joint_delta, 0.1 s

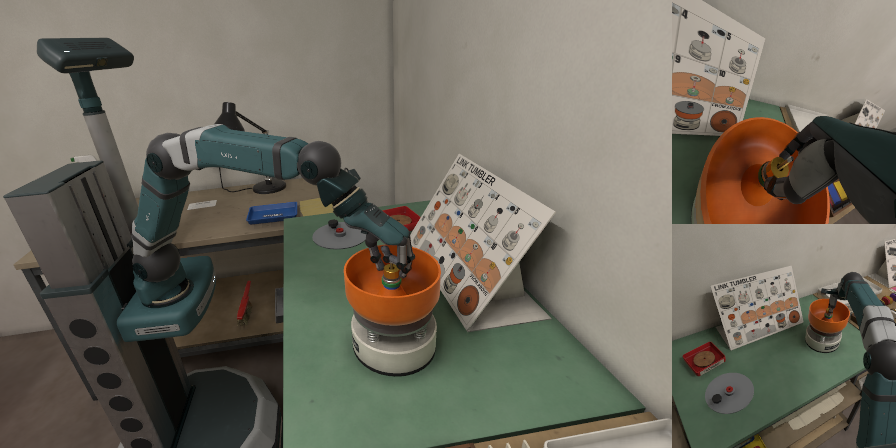R joints 29 24 71 47 11, 634 -300 191, 8 9 -99, 78 -62 0, 18, tips 16 25 124, 14 71 125, 6 44 70. Torso joints 413. Camera 519 -873 575, 3 90 -44, 99 -7 -8

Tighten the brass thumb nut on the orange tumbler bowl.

R500501499501500498t485503500i513497500m500500500
